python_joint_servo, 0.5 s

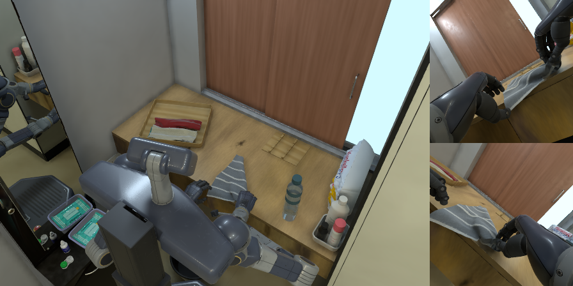R joints 51 53 -127 113 -32 -58 93, 451 -31 839, 49 20 -85, 81 26 53, 0, tips 17 46 121, 22 59 126, 4 55 124, -13 51 122, -28 53 109. L joints -4 -38 -9 108 27 18 -26, 397 136 820, 76 -9 -65, -65 -4 -76, 42, tips 15 -18 125, 21 -75 125, 4 -75 125, -13 -76 122, -27 -78 109. Torso joints 553. Base. Camera -413 -544 2235, 55 43 -72, 60 -80 -1
right.servo_j([0.890, 0.918, -2.212, 1.964, -0.562, -1.009, 1.629])
right.gripper.move(0.000)
right.move_thumb(0.017, 0.046, 0.121)
right.move_index(0.022, 0.059, 0.126)
right.move_middle(0.004, 0.055, 0.124)
right.move_ring(-0.013, 0.051, 0.122)
right.move_little(-0.028, 0.053, 0.109)
left.servo_j([-0.061, -0.655, -0.154, 1.885, 0.470, 0.319, -0.450])
left.gripper.move(0.042)
left.move_thumb(0.015, -0.018, 0.125)
left.move_index(0.021, -0.075, 0.125)
left.move_middle(0.004, -0.075, 0.125)
left.move_ring(-0.013, -0.076, 0.122)
left.move_little(-0.027, -0.078, 0.109)
torso.move(0.553)
base.move(0.000, 0.000, 0.000)

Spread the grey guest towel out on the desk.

right.servo_j([0.890, 0.917, -2.212, 1.965, -0.563, -1.010, 1.629])
right.move_thumb(0.018, 0.061, 0.114)
right.move_index(0.020, 0.043, 0.120)
right.move_middle(0.005, 0.050, 0.122)
left.servo_j([-0.075, -0.630, -0.162, 1.808, 0.453, 0.385, -0.444])
